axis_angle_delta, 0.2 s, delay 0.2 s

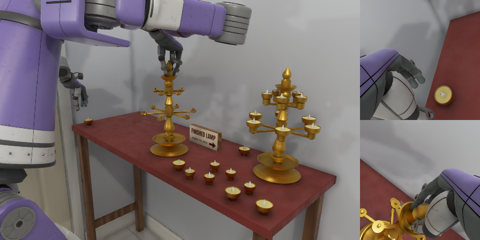R 470 -83 296, 0 0 -100, 98 -18 0, 16, tips 12 31 124, 26 61 125, 5 61 125, -10 43 56. L 506 426 99, 4 2 -100, -92 -40 -4, 46, tips 15 -16 125, 24 -78 125, 6 -77 125, -10 -40 66. Base. Camera -406 -649 431, 82 49 -29, 51 -86 1

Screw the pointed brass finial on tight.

right position: 0.1 0.0 0.0; rotation: -0.41 -0.57 -0.71 0.3; thumb: 0.0 -0.1 0.0; index: 0.0 0.1 0.0; middle: 0.0 0.1 0.0; ring: 0.0 0.0 0.0
left position: 0.0 0.0 0.0; thumb: 0.0 0.0 0.0; index: 0.0 0.0 0.0; middle: 0.0 0.0 0.0; ring: 0.0 0.0 -0.1
